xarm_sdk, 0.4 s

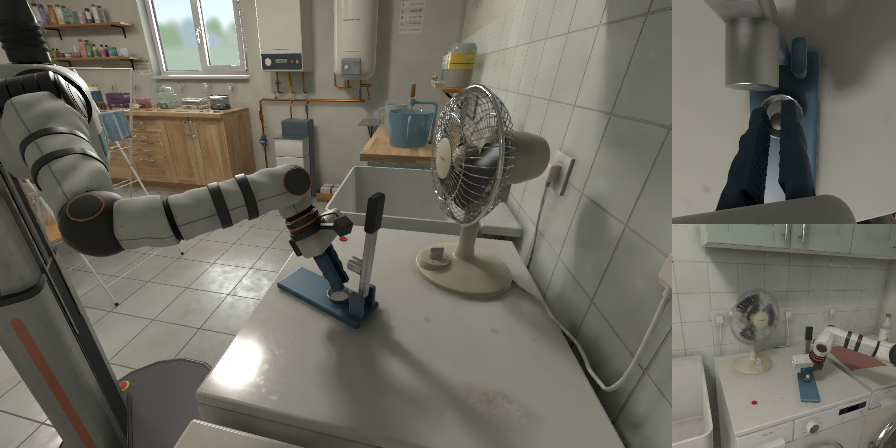R 449 -466 59, 29 -38 -88, -80 -60 0, 15. Camera 193 -877 421, 47 77 -44, 85 -52 0
arm.set_servo_cartesian([448.8, -465.6, 58.8, -179.7, -28.7, -53.5])
arm.set_gripper_position(129)

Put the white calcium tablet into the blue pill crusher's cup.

arm.set_servo_cartesian([448.5, -465.3, 53.0, -179.8, -28.7, -53.4])
arm.set_gripper_position(0)
